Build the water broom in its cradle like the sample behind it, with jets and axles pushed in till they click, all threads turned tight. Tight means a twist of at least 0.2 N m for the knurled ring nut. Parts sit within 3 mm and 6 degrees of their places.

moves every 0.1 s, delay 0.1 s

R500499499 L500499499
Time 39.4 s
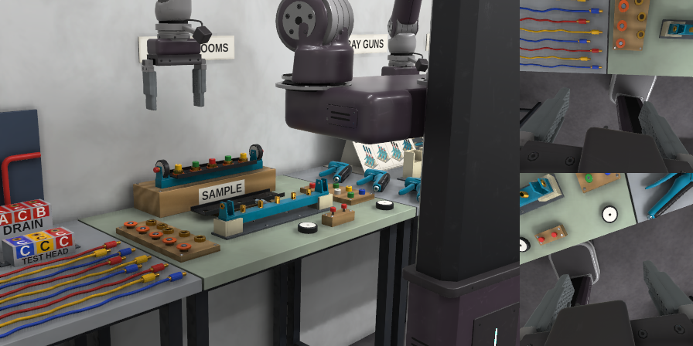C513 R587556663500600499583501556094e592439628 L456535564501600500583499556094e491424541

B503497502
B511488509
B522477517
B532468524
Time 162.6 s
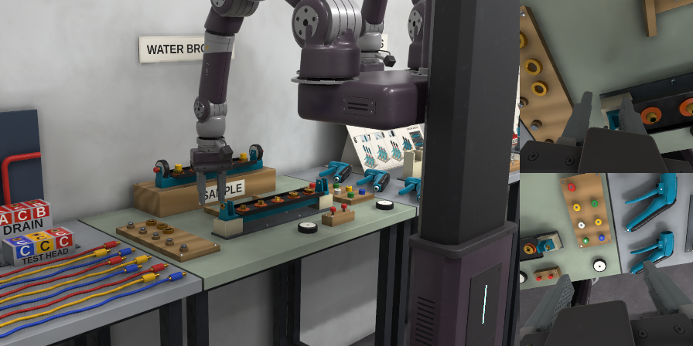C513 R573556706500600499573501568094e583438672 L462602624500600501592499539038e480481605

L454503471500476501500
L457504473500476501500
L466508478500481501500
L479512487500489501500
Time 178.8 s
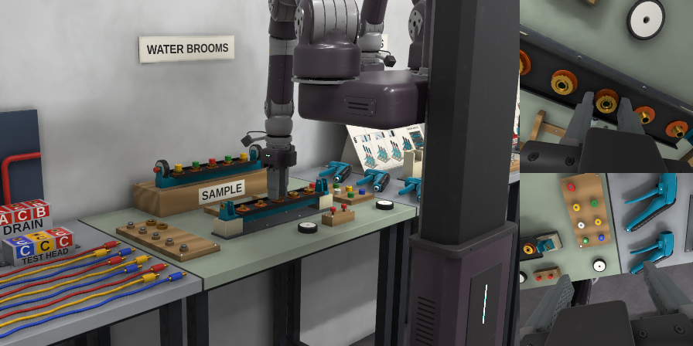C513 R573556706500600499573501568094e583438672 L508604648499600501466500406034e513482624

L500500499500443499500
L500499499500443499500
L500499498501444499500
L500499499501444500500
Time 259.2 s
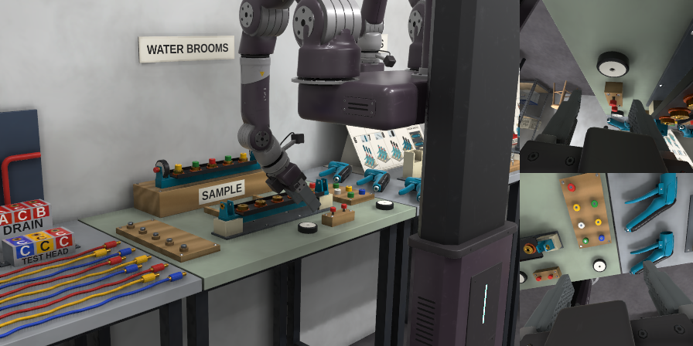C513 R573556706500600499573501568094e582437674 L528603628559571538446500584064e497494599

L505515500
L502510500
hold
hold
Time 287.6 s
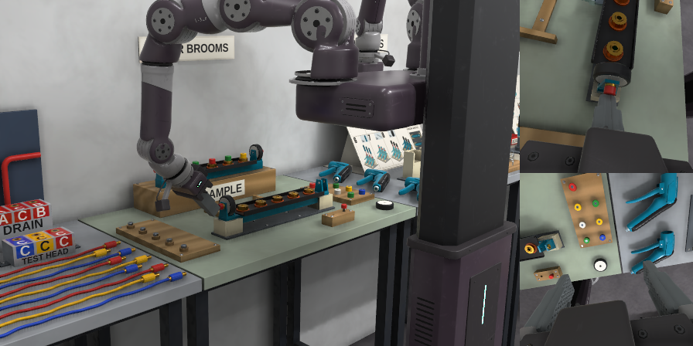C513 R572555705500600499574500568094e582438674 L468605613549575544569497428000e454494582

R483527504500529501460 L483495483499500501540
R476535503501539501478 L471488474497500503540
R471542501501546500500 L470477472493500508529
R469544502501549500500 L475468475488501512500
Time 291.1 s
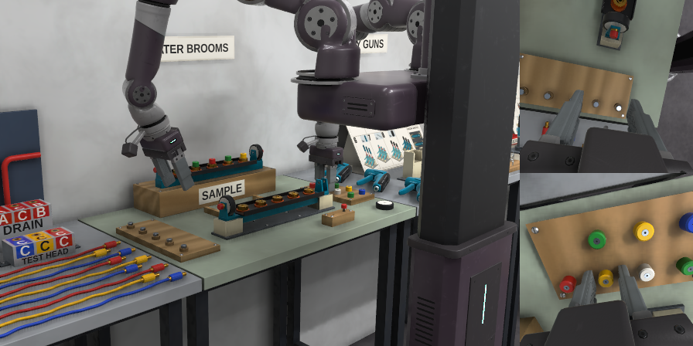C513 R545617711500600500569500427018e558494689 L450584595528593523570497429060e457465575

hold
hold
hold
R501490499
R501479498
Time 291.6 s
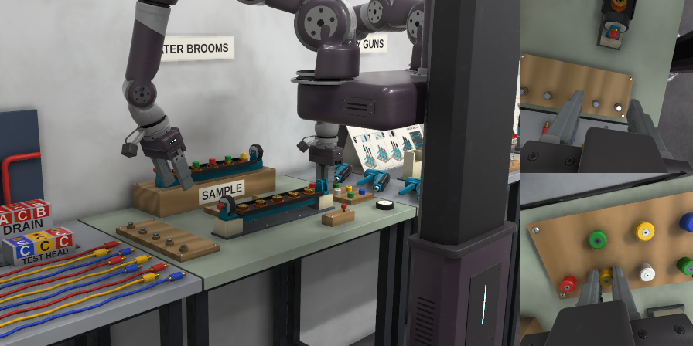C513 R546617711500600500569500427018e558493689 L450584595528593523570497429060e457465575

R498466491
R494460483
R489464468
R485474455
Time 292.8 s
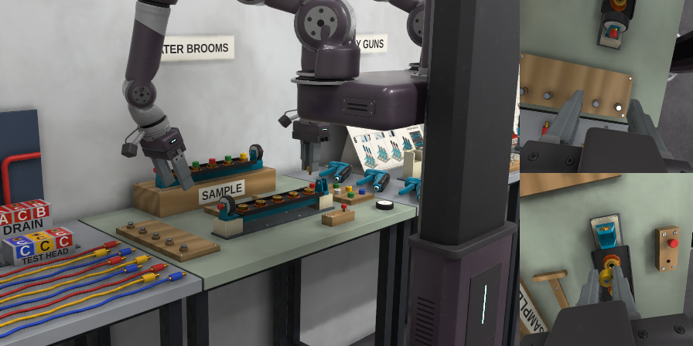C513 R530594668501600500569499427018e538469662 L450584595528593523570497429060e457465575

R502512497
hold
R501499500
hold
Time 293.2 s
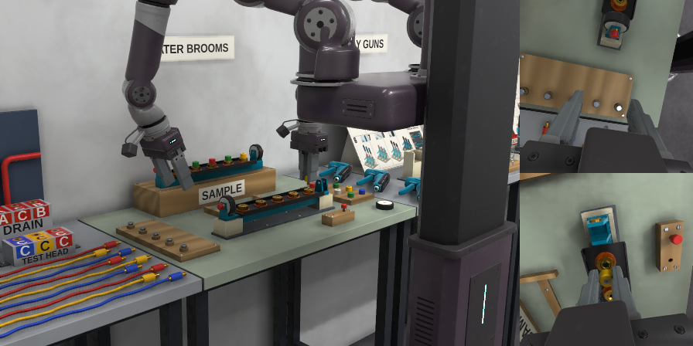C513 R530599667500600500569500427018e538472661 L450584595528593523570497428060e457465575

hold
R501500500
R502501502
R503503503
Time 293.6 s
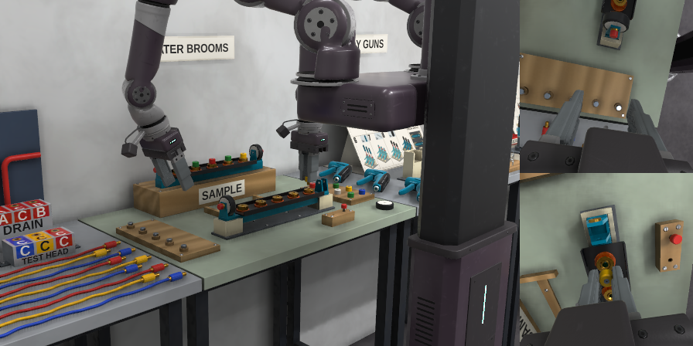C513 R530599667501600500569500427018e539473661 L450584595528593523570497429060e457465575

R503504502
R502505501
R501505501
R501505500
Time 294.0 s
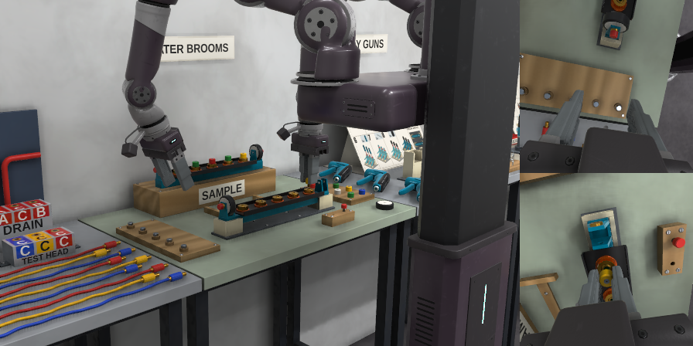C513 R531601668501600500569500427018e539475661 L450584595528593523570497429060e457465575

R501505500
R502505499500500501500
R501505500
R501505500
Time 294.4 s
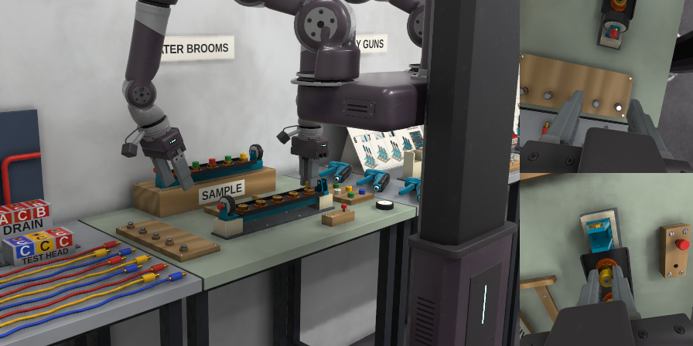C513 R531603668500600500569500427018e539477662 L450584595528593523570497429060e457465575

R501505500
R501507500
R501509500
R501511500
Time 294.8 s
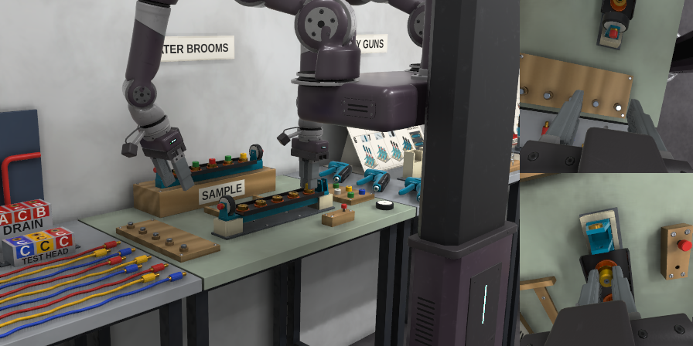C513 R531604668500600500569500427018e539478662 L450584595528593523570497429060e457466575

R501500501
hold
hold
hold
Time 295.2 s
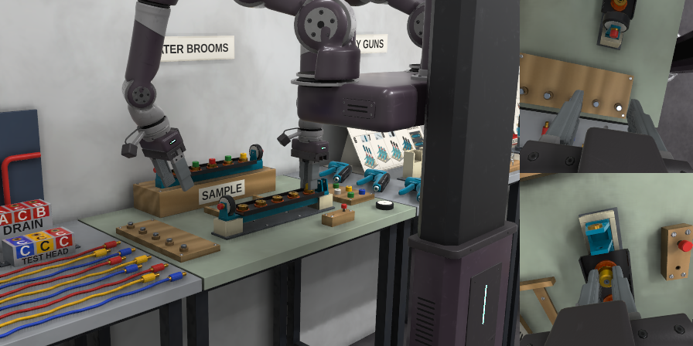C513 R531604668501600500569500427018e539478662 L449584595528593523570497429060e457466575

hold
hold
hold
R501499500
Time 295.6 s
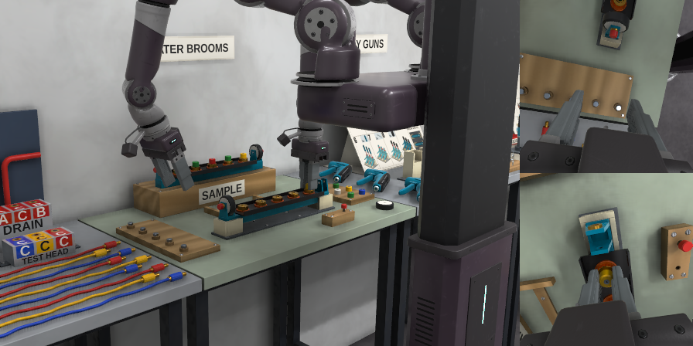C513 R531604668500600500569500427018e538478662 L450584595528593523570497429060e457465575

R501498500
hold
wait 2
R501499500
hold
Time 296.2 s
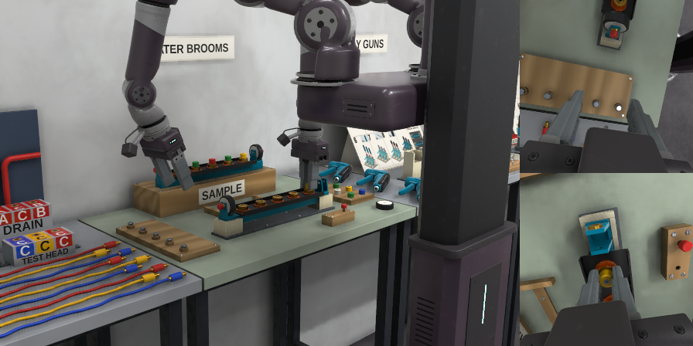C513 R531604668500600500569500427018e539478662 L450584595528593523570497429060e457465575

hold
hold
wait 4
R501499500500500500512
hold
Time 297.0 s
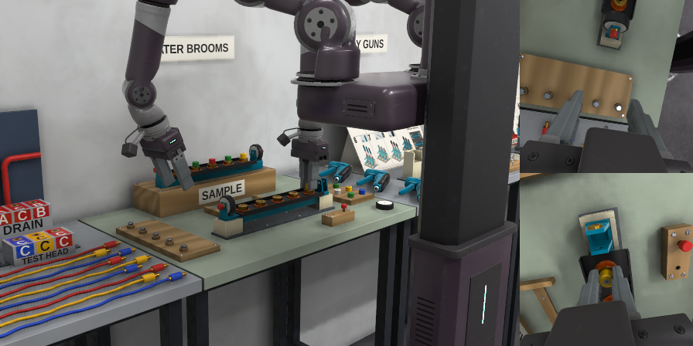C513 R531604668500600500569500427018e539478662 L450584595528593523570497429060e457465575

hold
R502500499
R502498499
R502490500
R503482502
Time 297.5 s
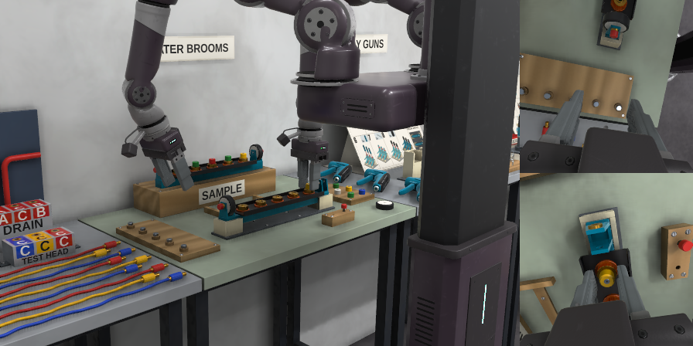C513 R531604668500600500569500427030e539476662 L450584595528593523570497429060e457465575

R509477507500500500503
R519477513
R530487521
R539499528
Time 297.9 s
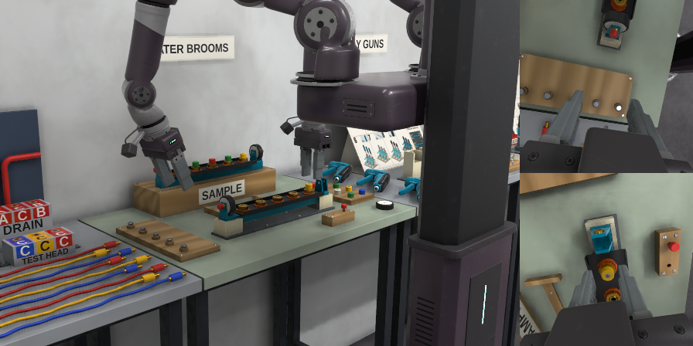C513 R535595671500600500569500427033e545468667 L450584595528593523570497428060e457465575

R542504532
R542505533
R541506532
R538510530
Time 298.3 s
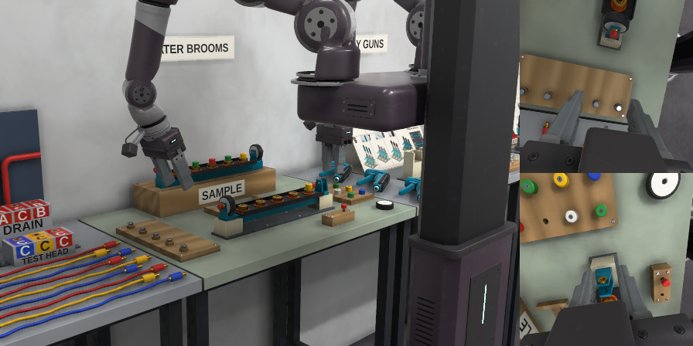C513 R552597684500600499569500427033e559470679 L450584595528593523570497429060e457465575

R529518523
R518523516
R509523509
R504517504
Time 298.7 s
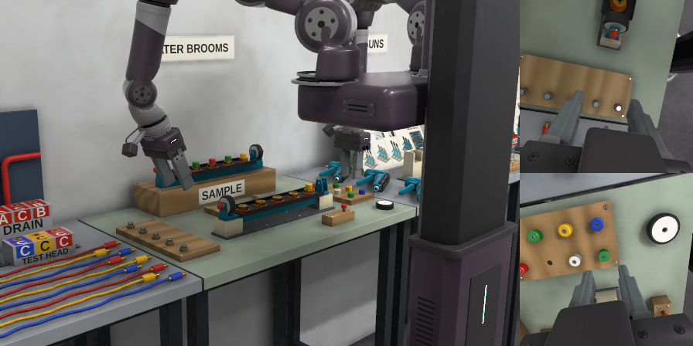C513 R563605692500600499569499427033e567479685 L450584595528593523570497429060e457465575

R501509501
hold
hold
hold
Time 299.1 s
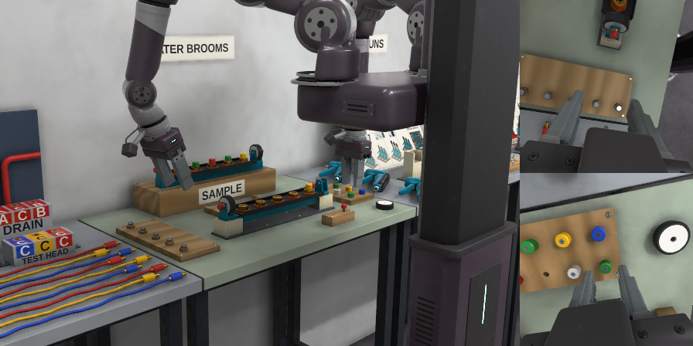C513 R563608693500600500569500427033e567482685 L450584595528593523570497429060e457465575

R501505499
R500511499
R500514500
R500514500
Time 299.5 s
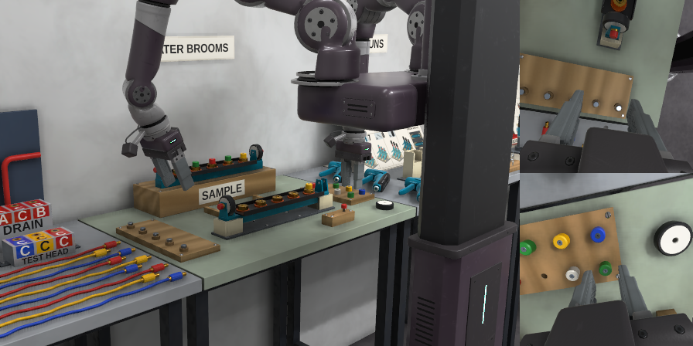C513 R563611692500600500569500427033e567485685 L450584595528593523570497429060e457465575

R501513499
R501510499
R501506500
hold
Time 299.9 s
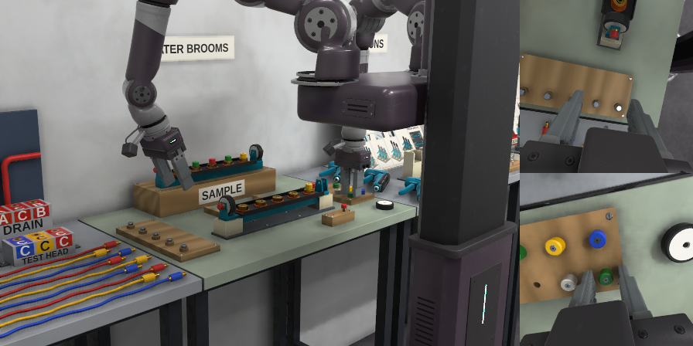C513 R563617692500600500569500427033e567490685 L450584595528593523570497429060e457465575

hold
R501499499501500500468
hold
hold
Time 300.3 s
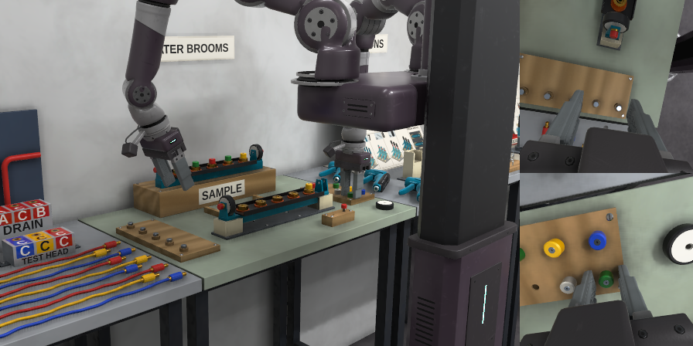C513 R563617693500600500569500427018e567490683 L450584595528593523570497429060e457465575

hold
hold
hold
R501490499
R500478499
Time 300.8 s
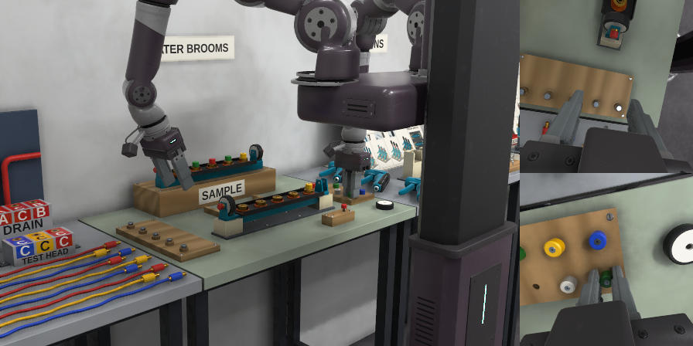C513 R563616693500600501569500427018e567489683 L450584595528593523570497429060e457465575

R500464498
R498455496
R488453489499500500500
R477459480
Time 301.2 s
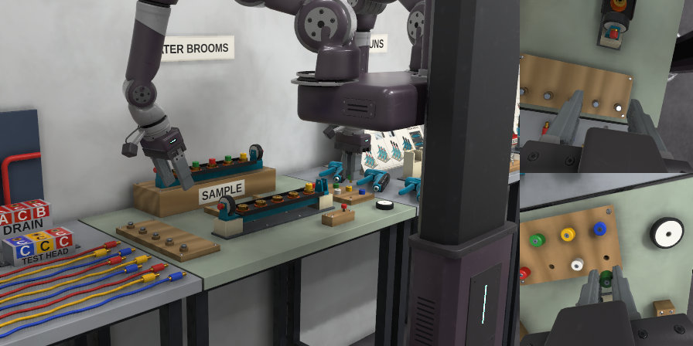C513 R561599691500600501569501427018e566472681 L450584595528593523570497429060e457465575

R466475471
R459490464
R457500460
R456504460
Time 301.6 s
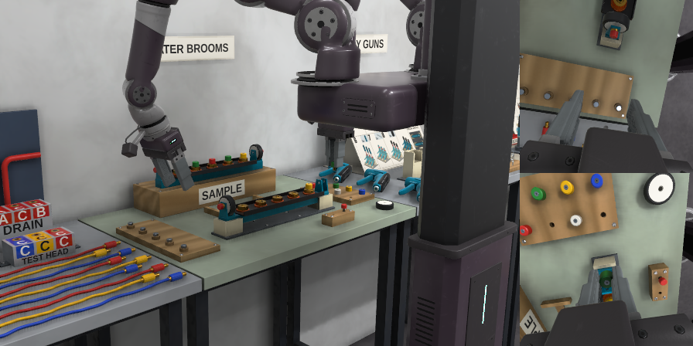C513 R545592678501600500569500427018e552466670 L450584595528593523570497429060e457465575

R457505461
R456505462
R458507464
R463510468500500501500e471512472 Le500501499
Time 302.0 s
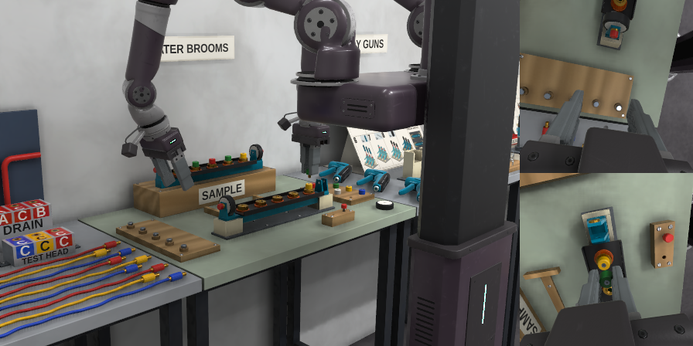C513 R527595663501600500569499427018e538469656 L450584595528593523570497429060e457465575

R477514479
R489517490
R497512497
hold
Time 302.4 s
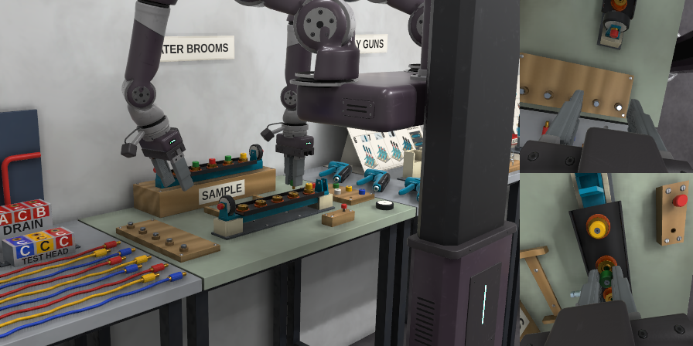C513 R520601658500600500568500427018e532475652 L449584595528593523570497429060e457465575

hold
hold
hold
R501502500
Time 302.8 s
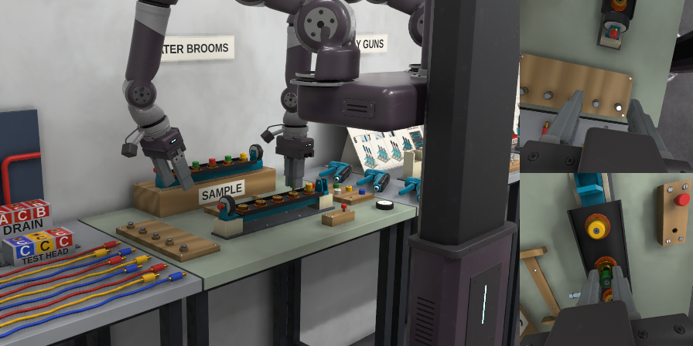C513 R520601658500600500568500427018e532475652 L450584595528593523570497429060e457465575

R501504500
R501505500
R502505500
R502506500
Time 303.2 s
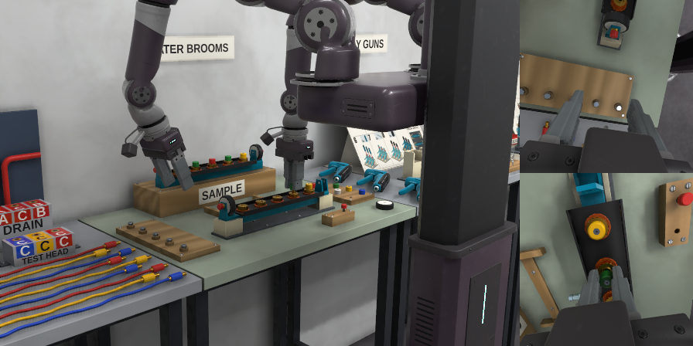C513 R520602658500600500568500427018e531476652 L450584595528593523570497429060e457465575

R501507500
R501506500
R501505500
R501508500
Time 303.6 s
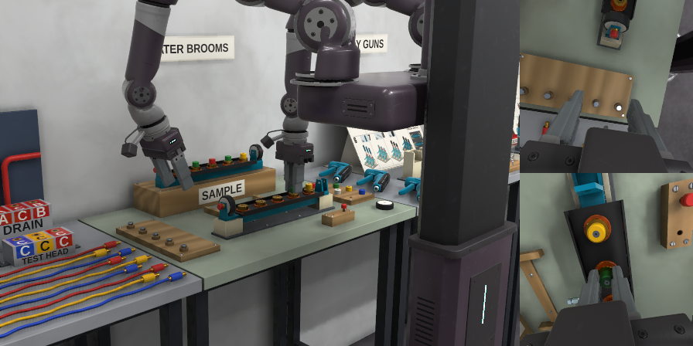C513 R520604658500600500568500427018e531478653 L450584595528593523570497429060e457466575

R501510500
R501512499
R501500500
R501498500
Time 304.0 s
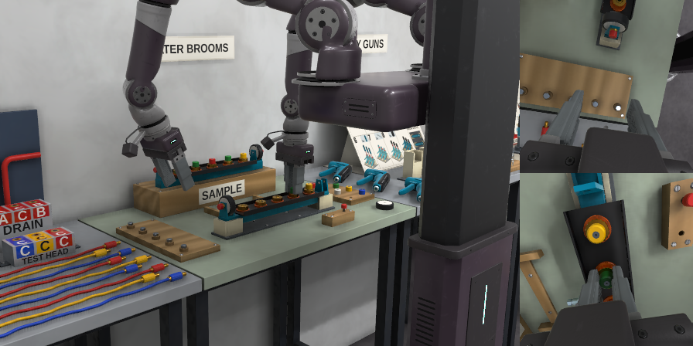C513 R520605658500600500568500427018e531479653 L450584595528593523570497429060e457466575

hold
hold
hold
hold
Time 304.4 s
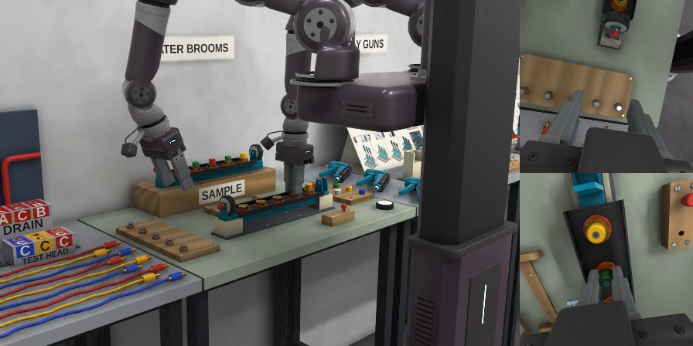C513 R520605658500600500568500427018e531479653 L450584595528593523570497429060e457465575

hold
hold
hold
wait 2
R501499500
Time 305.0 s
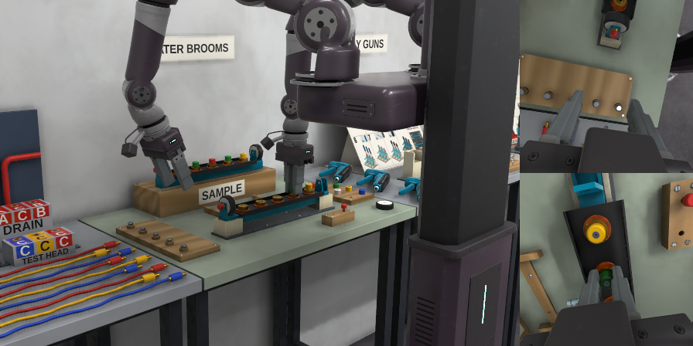C513 R520605658500600500568500427018e531479653 L450584595528593523570497429060e457465575

hold
hold
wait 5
R501499500500500500512
hold
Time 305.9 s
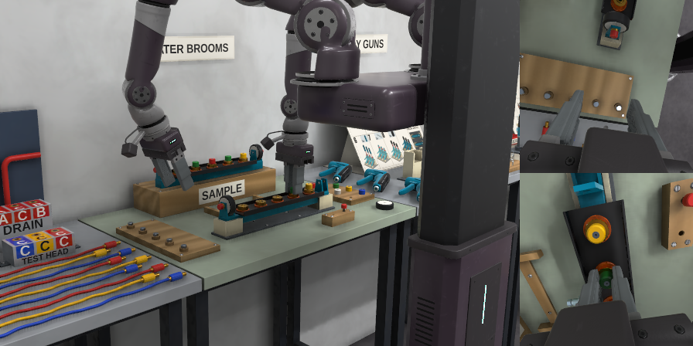C513 R520605658500600500568500427026e531479653 L450584595528593523570497429060e457466575

hold
hold
R502497500
R502489500
R502479502
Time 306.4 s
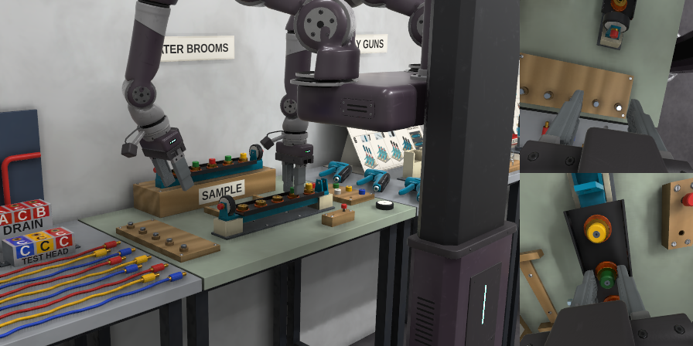C513 R520604658500600500569500427030e531477652 L450584595528593523570497429060e457465575

R505472513500500500503
R509473527
R513487541
R515502550
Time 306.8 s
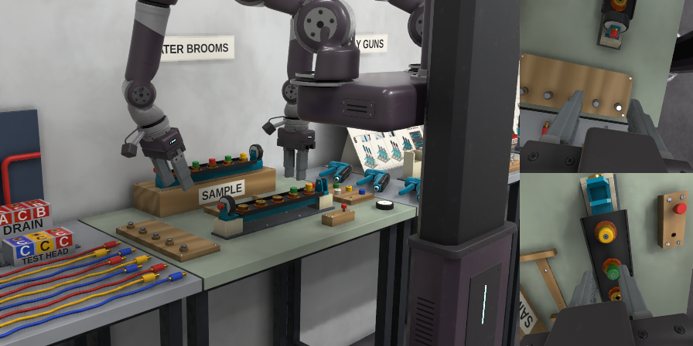C513 R522594665500600500569500427033e537469659 L450584595528593523570497428060e457465575

R516509554
R516510554501500500500
R517510554
R517509553
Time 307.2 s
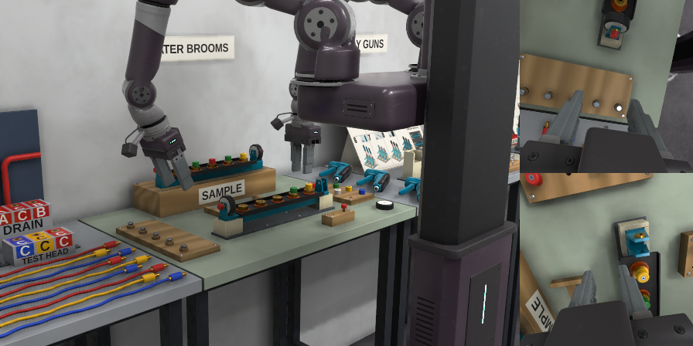C513 R528598687500600499569499427033e546475673 L450584595528593523570497429060e457465575

R517509553
R516510553
R515511551
R514512544
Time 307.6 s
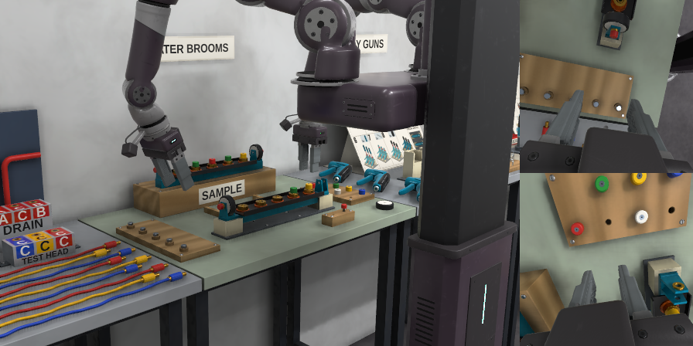C513 R534602709500600499569499427033e554484684 L450584595528593523570497429060e457465575

R510514529
R505515514
R502509504
hold
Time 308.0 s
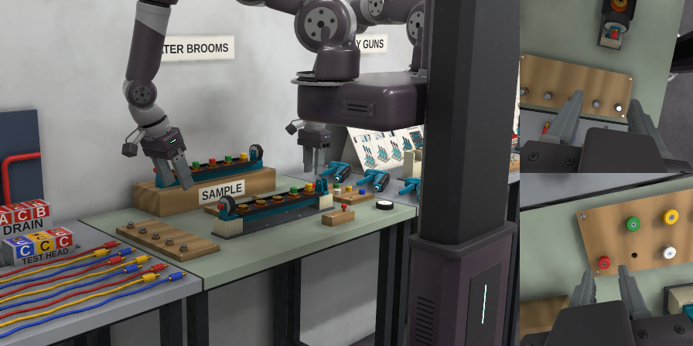C513 R537608720500600499569500427033e557492688 L450584595528593523570497429060e457465575

hold
hold
R500501500
R500506500
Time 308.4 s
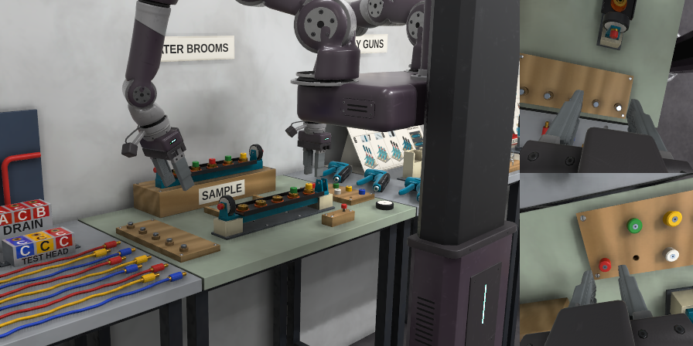C513 R537608720500600500569500427033e557492687 L450584595528593523570497429060e457465575

R500511500
R500514500
R500515500
R501514500
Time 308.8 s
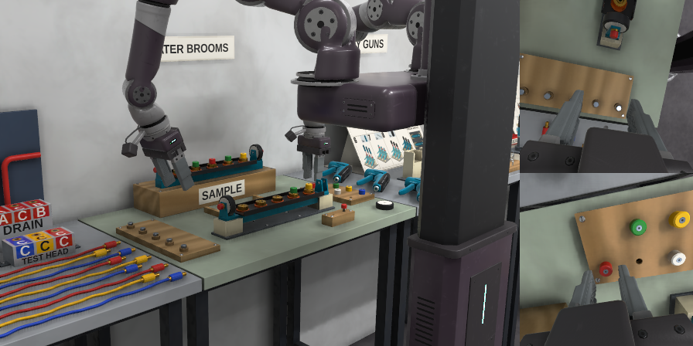C513 R537613720500600500569500427033e557498688 L450584595528593523570497429060e457465575

R501512500
R501506500
hold
hold
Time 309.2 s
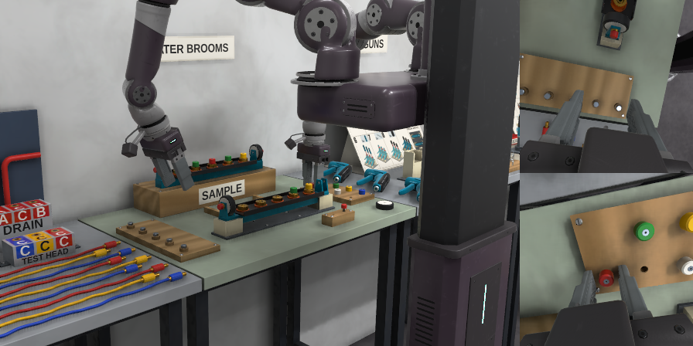C513 R537617720500600500569500427033e557501688 L450584595528593523570497429060e457465575

R500499499500500500468
hold
hold
hold
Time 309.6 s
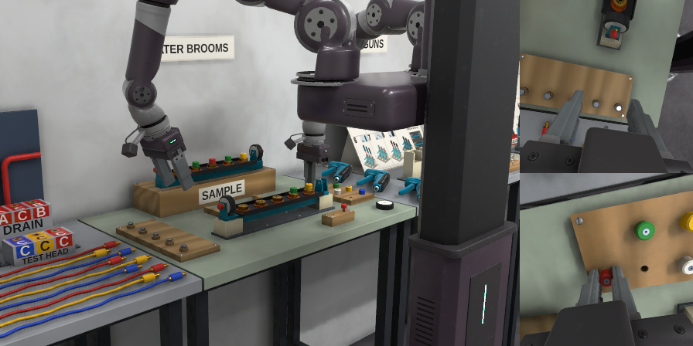C513 R537617720500600500569500427018e557501687 L450584595528593523570497429060e457465575

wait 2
R501490499
R500480497
R496473486
R490472472
